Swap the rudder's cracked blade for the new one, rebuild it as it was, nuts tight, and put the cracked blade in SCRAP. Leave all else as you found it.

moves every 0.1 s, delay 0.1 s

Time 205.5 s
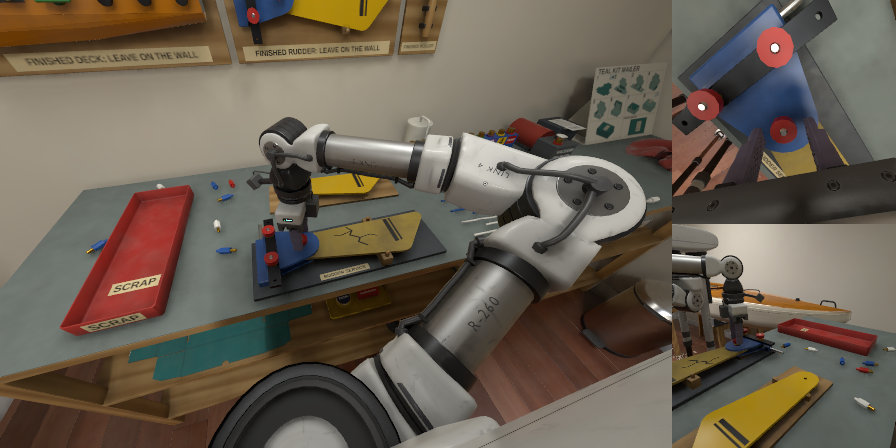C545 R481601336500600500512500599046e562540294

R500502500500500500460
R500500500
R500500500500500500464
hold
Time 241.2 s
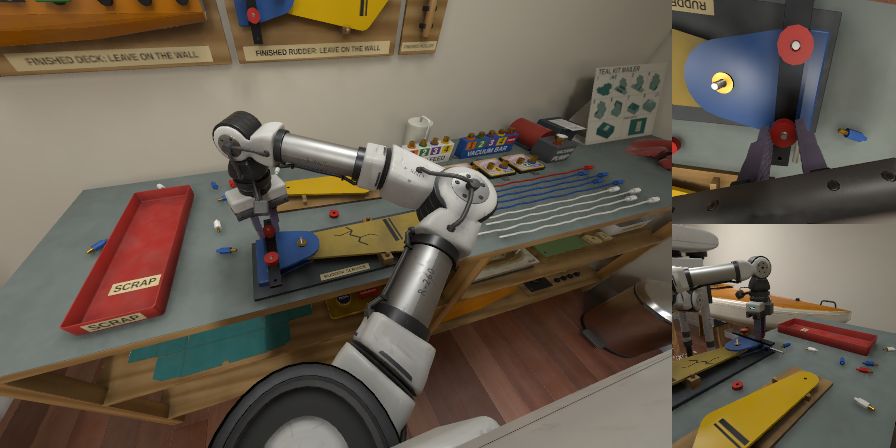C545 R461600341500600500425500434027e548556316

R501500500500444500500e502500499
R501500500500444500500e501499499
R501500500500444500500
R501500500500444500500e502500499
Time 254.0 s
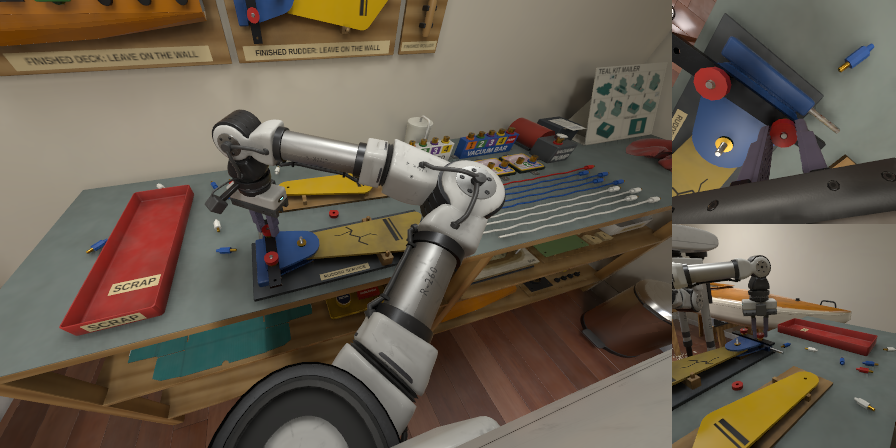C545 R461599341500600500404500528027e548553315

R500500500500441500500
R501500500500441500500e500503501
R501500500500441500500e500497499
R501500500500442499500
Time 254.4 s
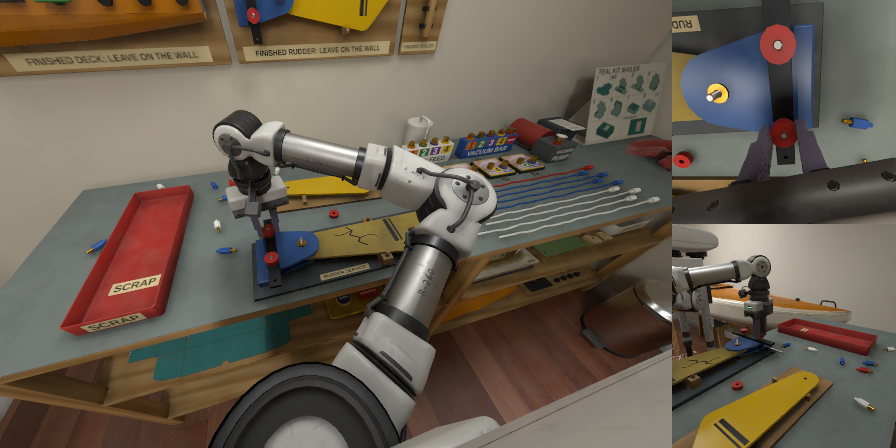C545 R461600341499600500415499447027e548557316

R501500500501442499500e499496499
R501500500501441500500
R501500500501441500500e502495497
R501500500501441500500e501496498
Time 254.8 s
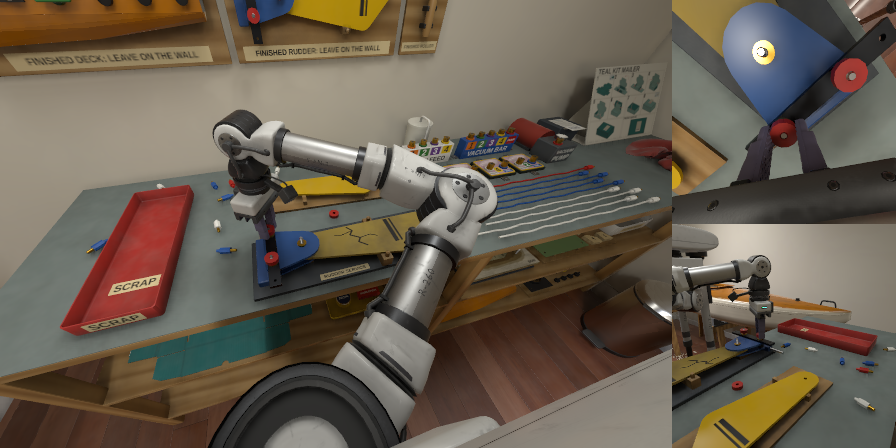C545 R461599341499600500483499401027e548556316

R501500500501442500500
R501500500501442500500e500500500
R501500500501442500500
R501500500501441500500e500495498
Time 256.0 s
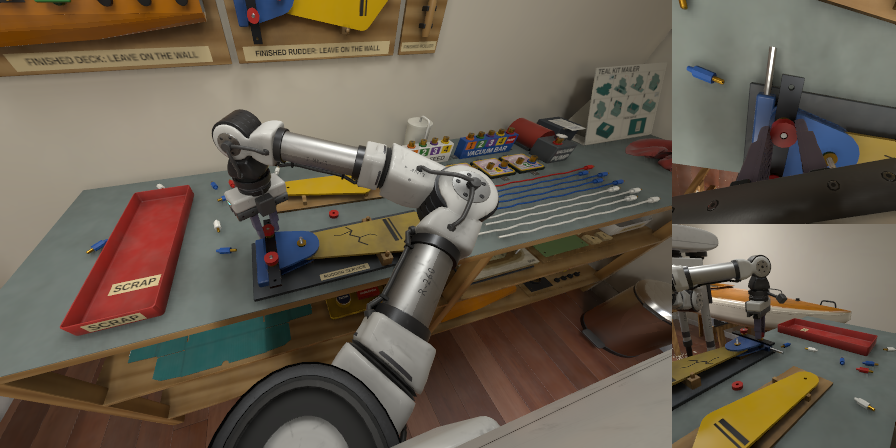C545 R461599341500600500570500571027e548556316

R500500500500464500500
hold
R500500500500497500500
hold
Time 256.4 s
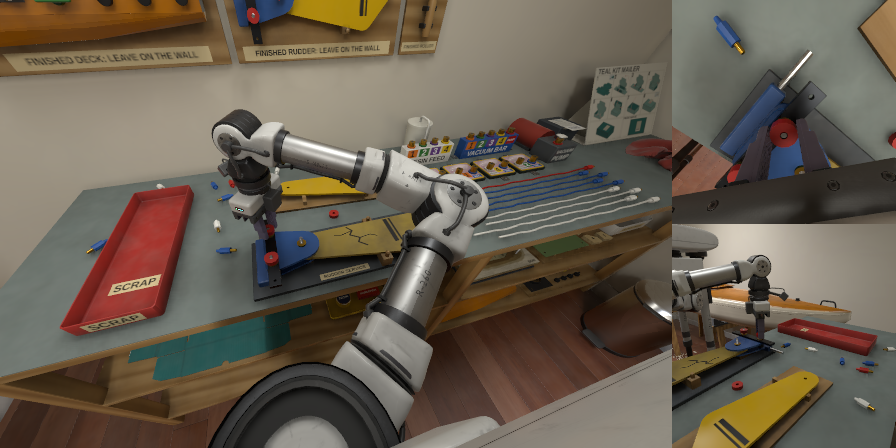C545 R461599341500600500534500594038e547560318

hold
R500500500
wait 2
R500500500500524500500
R500500500500547500500
R500500500500558500500
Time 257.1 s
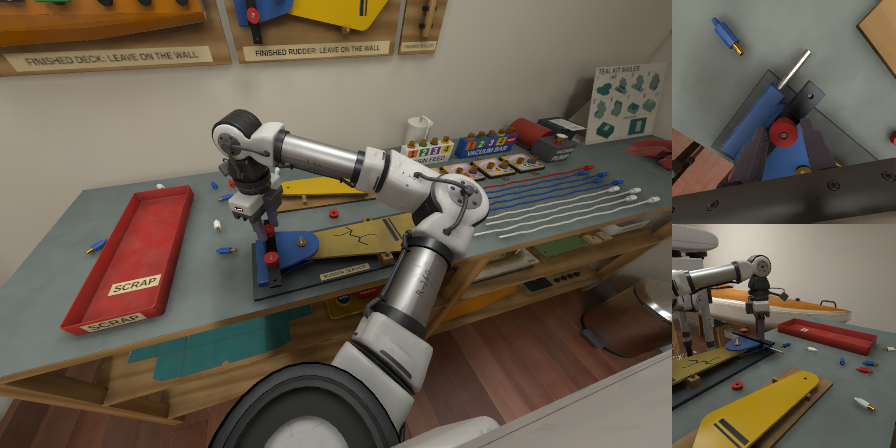C545 R461599341500600500545500589038e547559317

R500500500500558501500
R500500500500558500500
R500499500500558500500e500476491
R500499500500559500500
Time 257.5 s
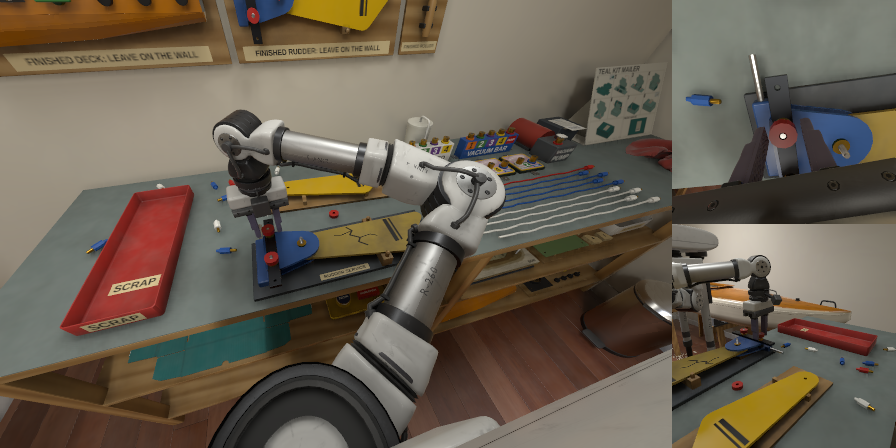C545 R461599341500600500599500517038e548549314

R500500500500559501500e500492496
R500500500500558501500
R500501500500558500500e500503501
R500499500500559500500e500499500
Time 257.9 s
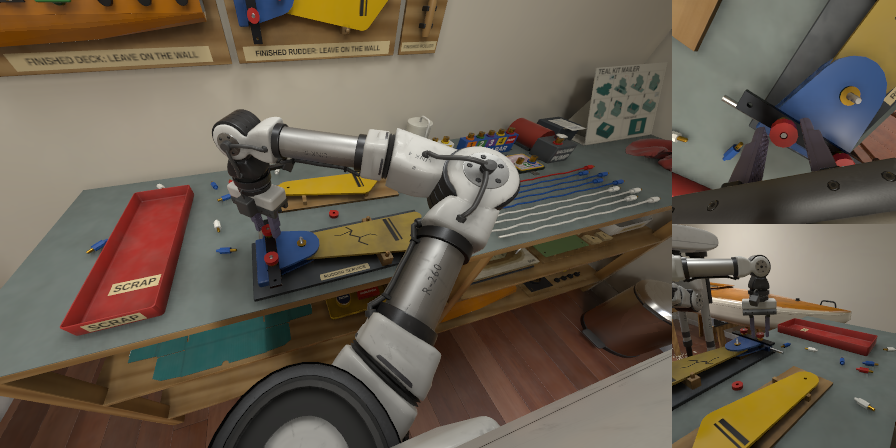C545 R461599341500600500578500437038e548545312

R500500500500559500500e500502501
R501500501500558500500e500498499
R500501500500558500500e500502501
R500500500500559500500e500499500
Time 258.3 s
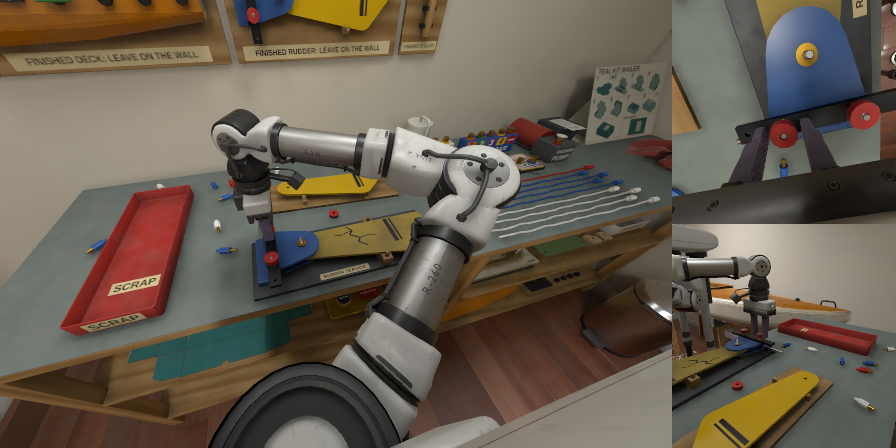C545 R461599341500600500505500400038e548546312

R500500500500559501500e500501500
R500500500500558501500e501500499
R500500500500558500500e500502501
R500500500500558500500e499499500
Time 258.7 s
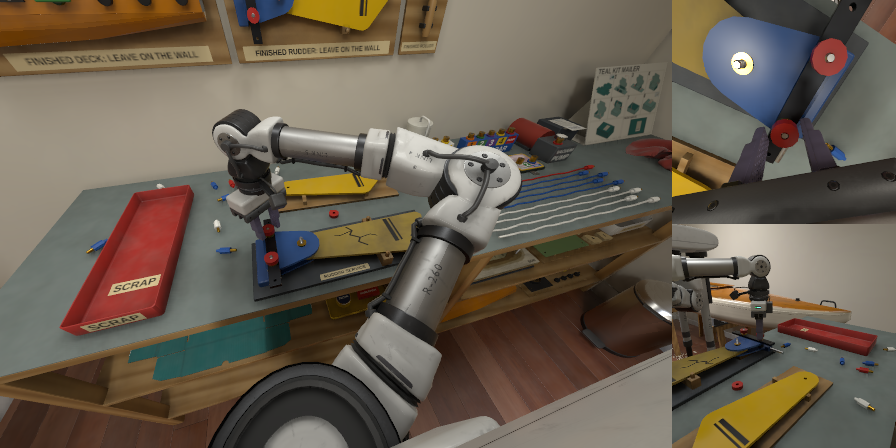C545 R461599341499600500436500423038e548546312

R500500500500559500500e499501501
R500500500500559500500e500499500
R500500500500558500500e500502501
R500500500500558500500e500500500
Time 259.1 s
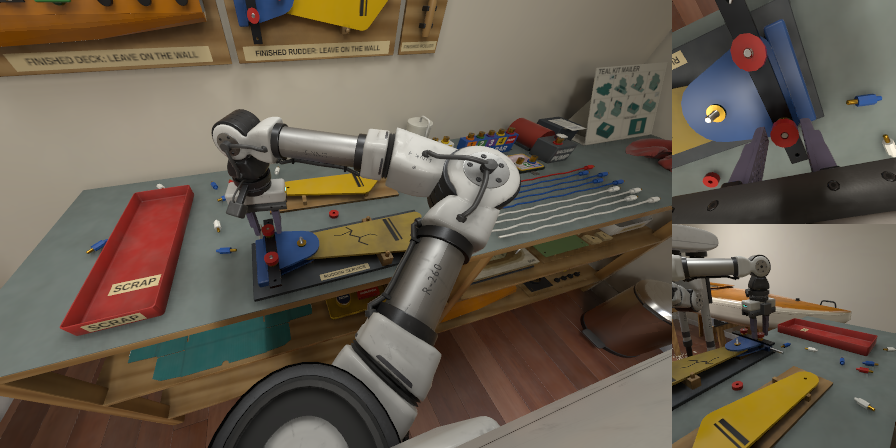C545 R461599341500600500400500497038e548546312

R500500500500559501500e501502500
R500500500500559501500e501499499
R500500500499555500462
R500500500499535500500
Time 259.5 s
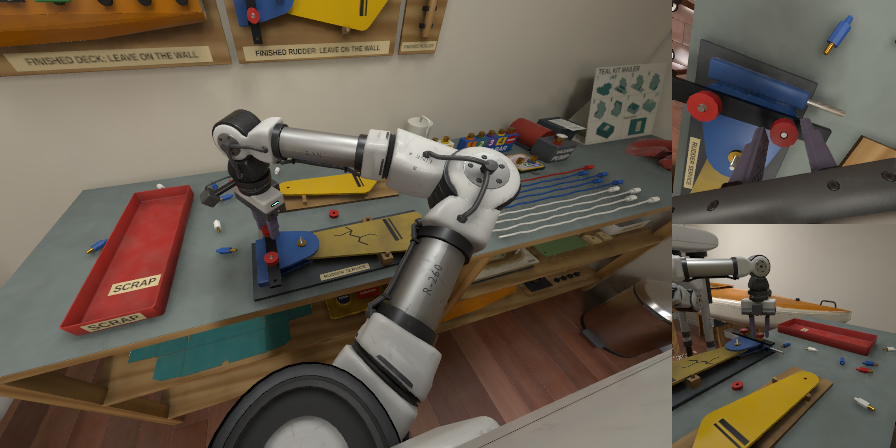C545 R461599341499600501431499573038e548546312

R499500500500515500500
hold
R500500500
hold
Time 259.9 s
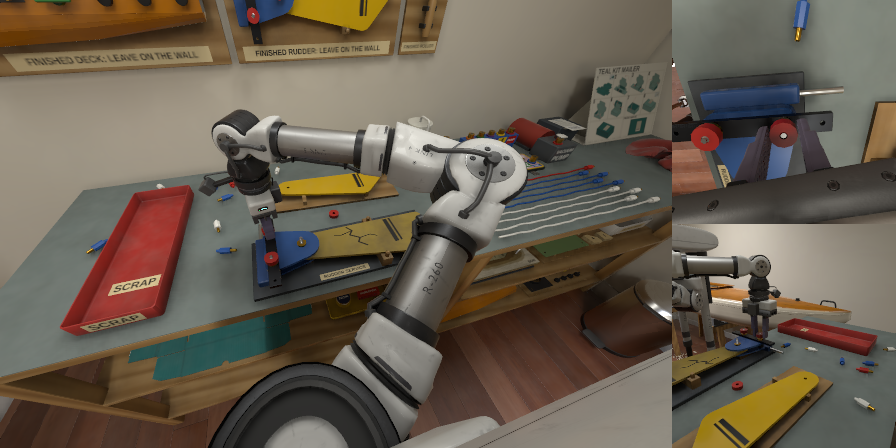C545 R461599341500600500458500591027e547543311

hold
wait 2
R500500500500476500500
R500500500500453500500e502520508
R500500500500442500500
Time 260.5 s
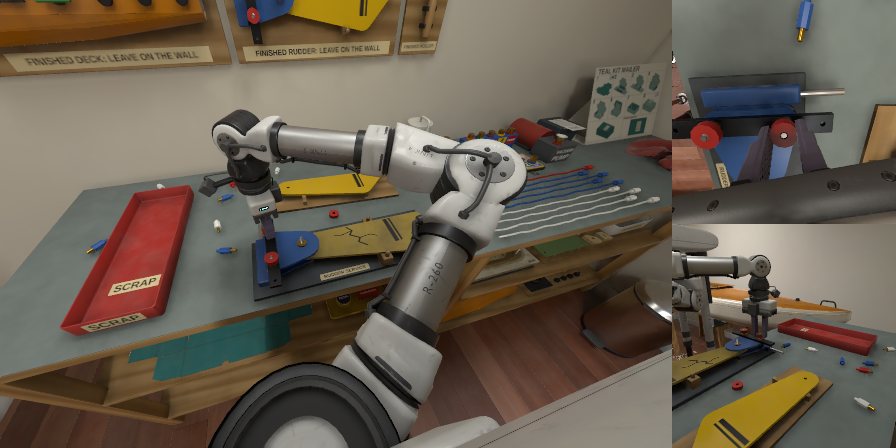C545 R461599341500600500447500585027e547544312

R500500500500442500500
R500500500500442500500
R500500500500442500500
R500500500500441500500e501507502
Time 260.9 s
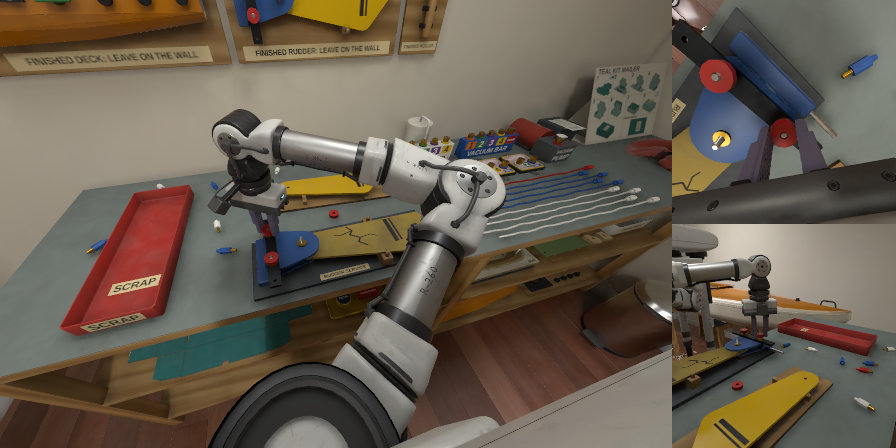C545 R461599341500600500402500518027e548553315

R501500500500441500500
R501500500501441500500e500498499
R501500500500442500500e501498499
R501500500500442500500e501498499
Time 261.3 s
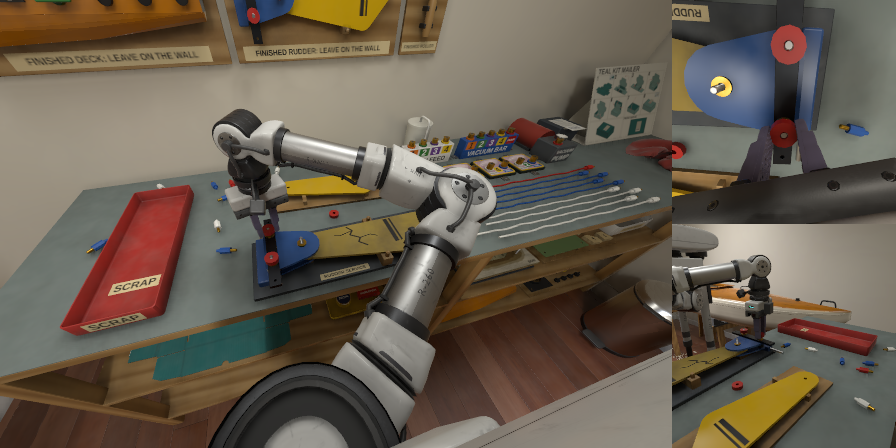C545 R461599341500600500421500438027e548556316

R501500500501441500500e501499499
R501500500501441500500
R501500500501442500500e501500499
R501500500501442500500e501500499
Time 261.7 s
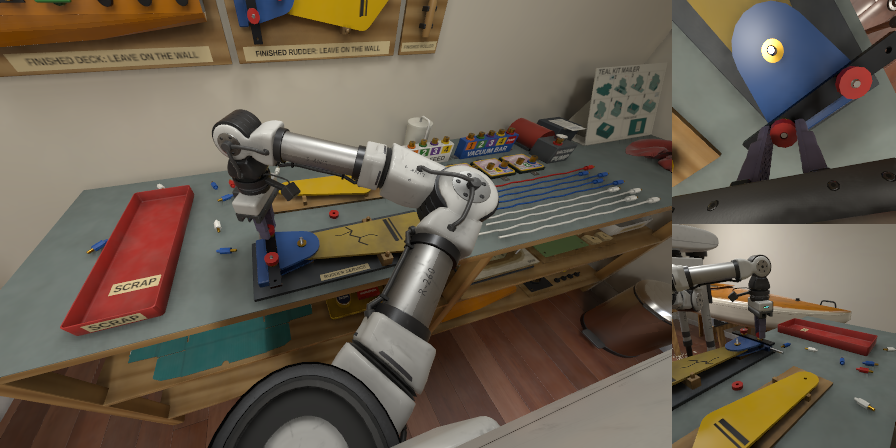C545 R461599341500600500504500400027e547556316

R501500500501441500500e501496498
R501500500501441500500e500498499
R501500500501442500500e501500499
R501500500500442500500e500498499
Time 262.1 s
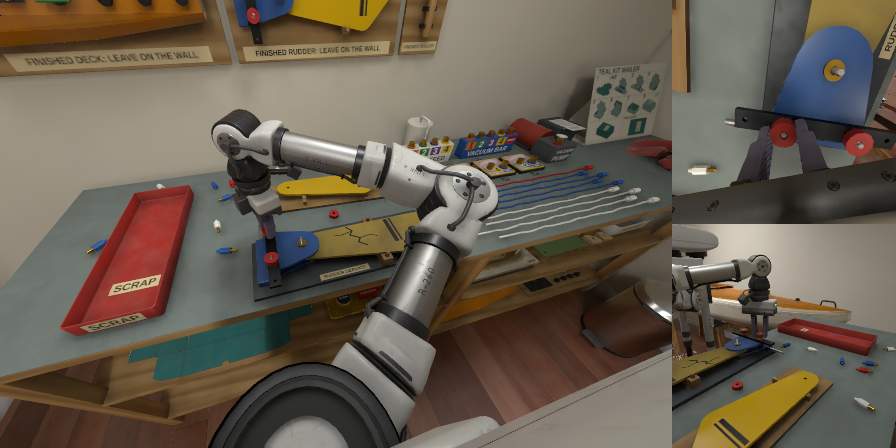C545 R461599341500600500571500429027e547555316

R501500500500441500500
R501500500500441500500e502500499
R501500500500441500500e501499499
R501500500500442500500e501502500
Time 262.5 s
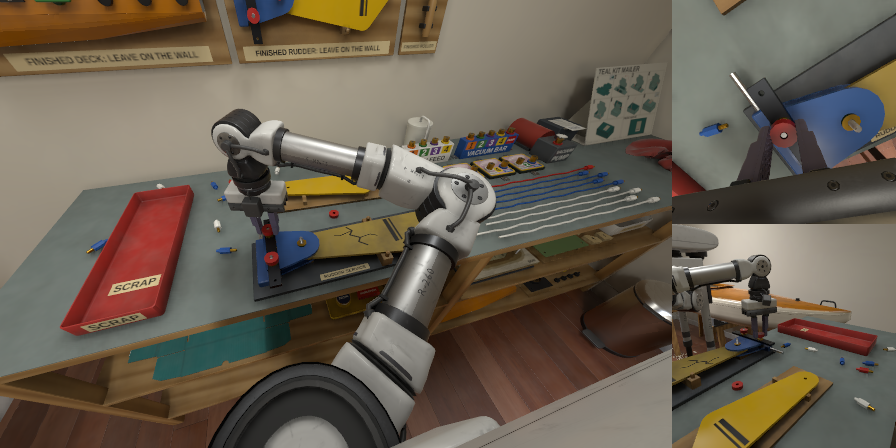C545 R461599341500600500600500506027e547556316

R500500500500442500500e500500500
R500500500500441500500
R500500500500445500511e500510503
R501500500500464500500
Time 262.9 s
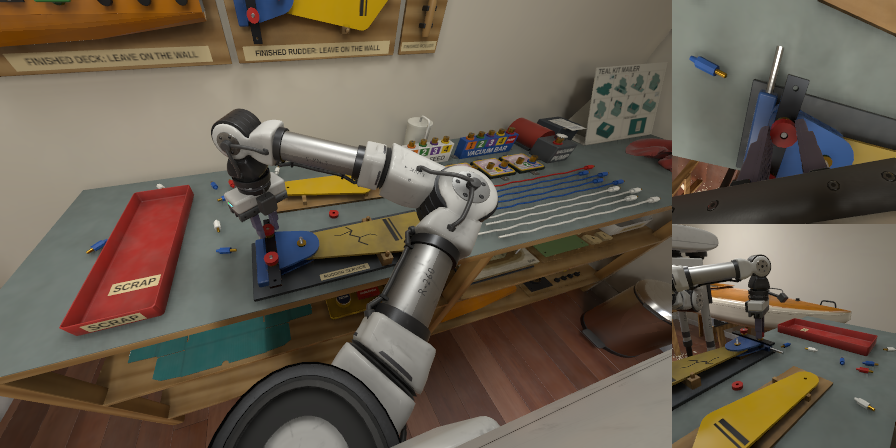C545 R461599341500600500554500584027e547558317

R500500500500485500500
hold
hold
hold
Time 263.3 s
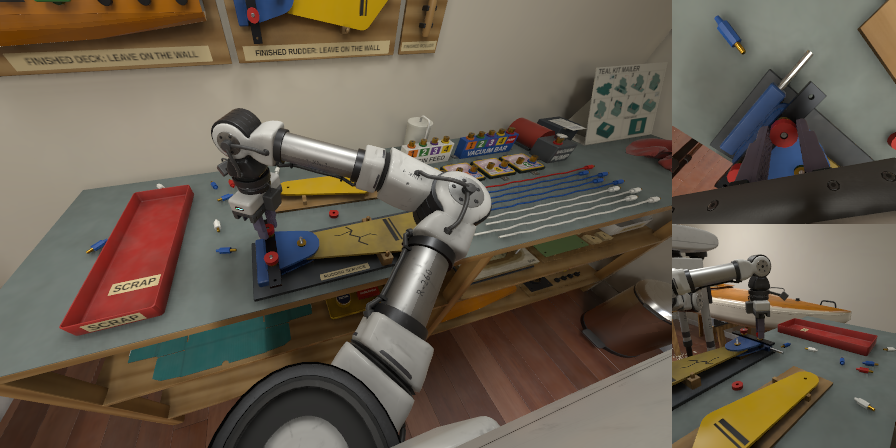C545 R461599341500600500534500594037e547559317

hold
hold
R500500500500524500500
R500500500500548500500
R500499500500558500500
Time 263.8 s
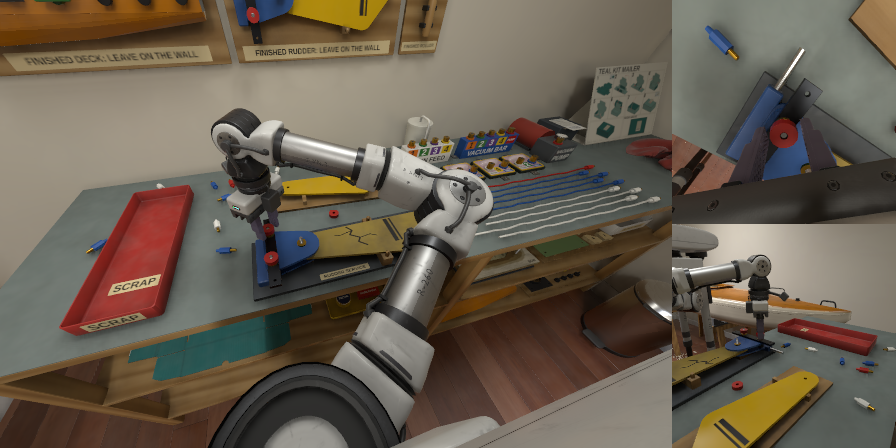C545 R461599341500600500554500584038e547558317

R500499500500559501500
R500500501500559501500
R500500500500559500500e499476491
R500500500500559500500e499482493
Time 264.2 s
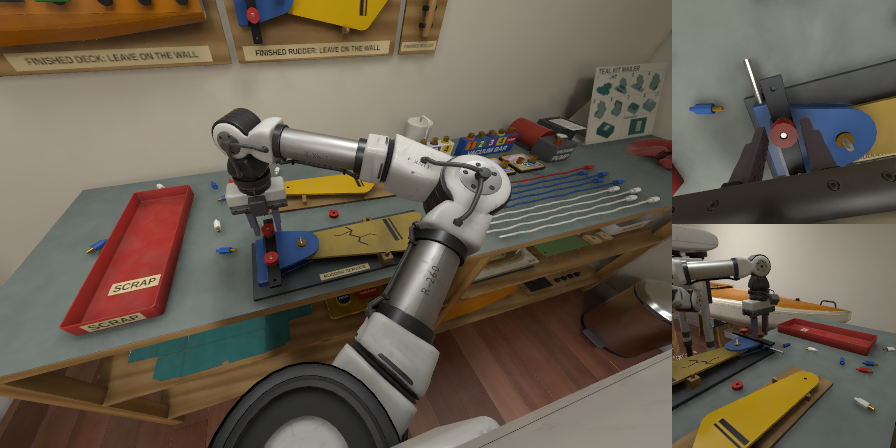C545 R461599341500600500599500515038e548550314

R500500500500559500500e500493497
R500500500500559501500e500501500
R500500500500559500500e501501500
R500500500500560500500e501500500
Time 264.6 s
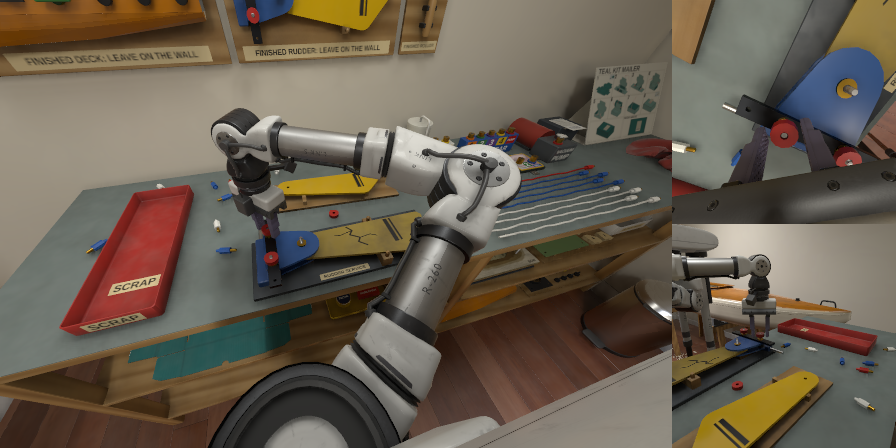C545 R461599341500600500569500428038e547546312

R500500500500560500500e500500500
R500500500500559501500e500501500
R500500500500559501500e500501500
R500500500500559500500e500499500
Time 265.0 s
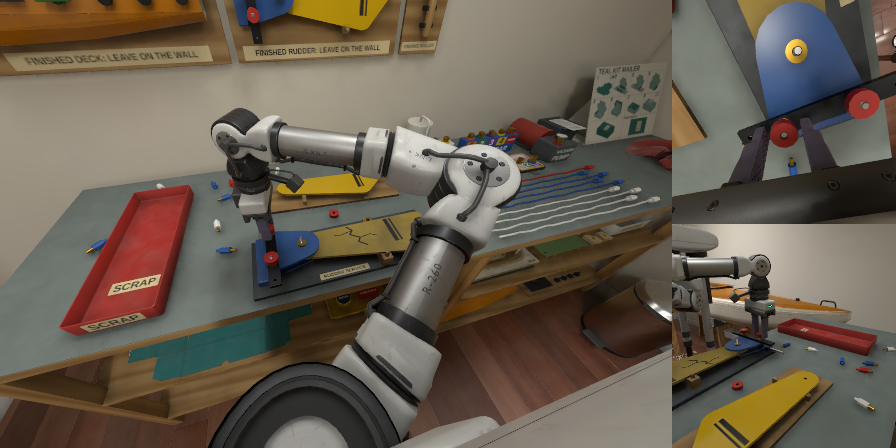C545 R461599341500600500491500400038e548546312

R500500500500559500500e500499500
R500500500500559500500e500500500
R500500500500559501500e501501500
R500500500500559500500e500500500
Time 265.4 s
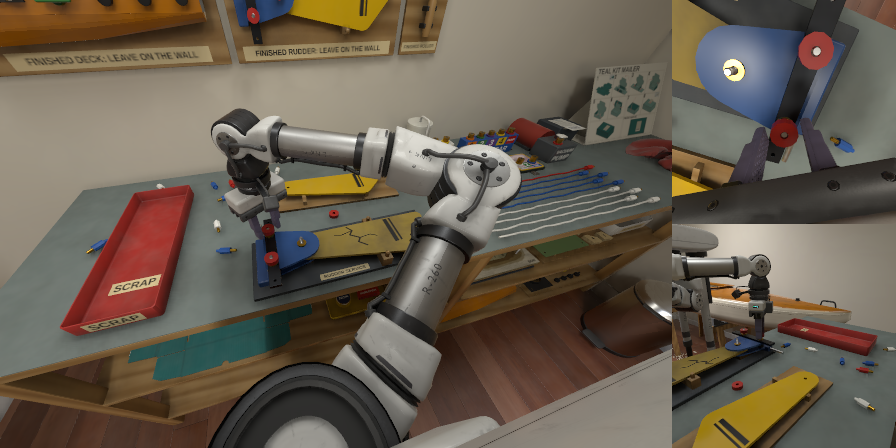C545 R461599341500600500426500433038e547546312

R500500500499560500500e500500500
R500500500499560500500e500500500
R500500500500556500462e501503501
R500500500500536500500
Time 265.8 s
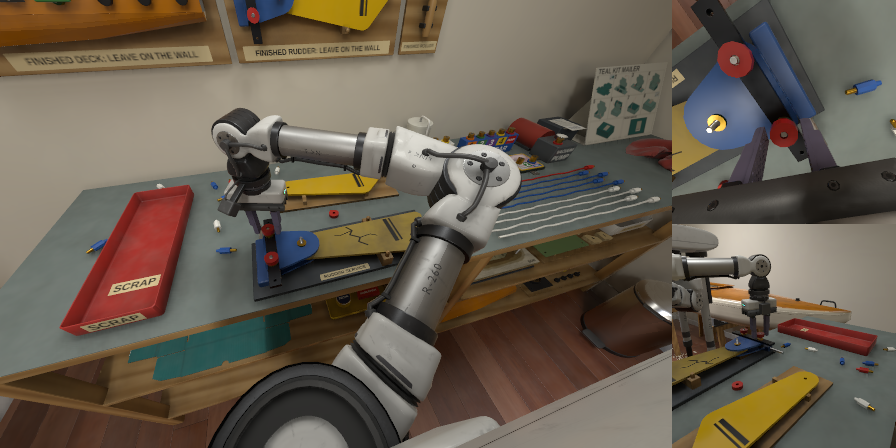C545 R461599341500600500401500513038e547546312

R500500500500514500500
R500500500500503500500
hold
hold
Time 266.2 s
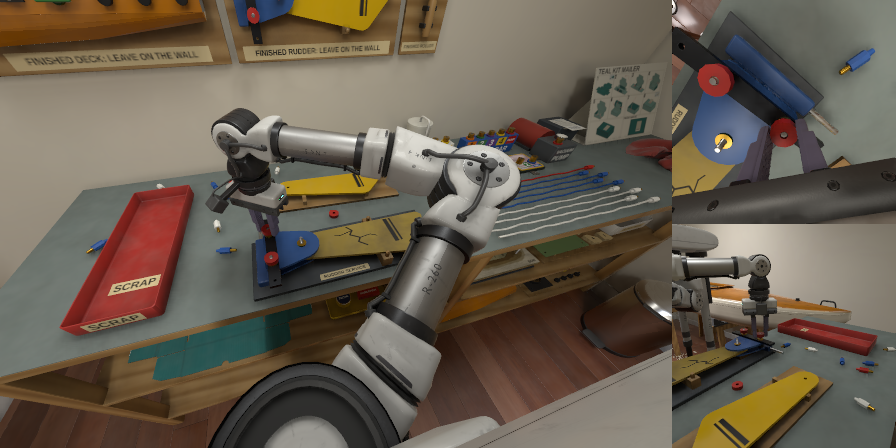C545 R461599341500600500406500534027e548546312

hold
hold
R500500500500478500500
R500500500500456500500
R500500500500445500500
